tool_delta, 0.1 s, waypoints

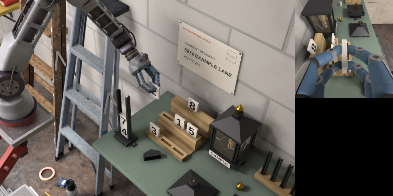R 24 1105 1197, 55 62 -57, -71 -1 -70, 4, tips 19 -9 146, 18 11 146, -18 11 146, -18 -9 146. Camera 1373, 0 70 72, 100 0 0

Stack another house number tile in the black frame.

R527570441502500499496t500516492i500475488m500476488r500522488
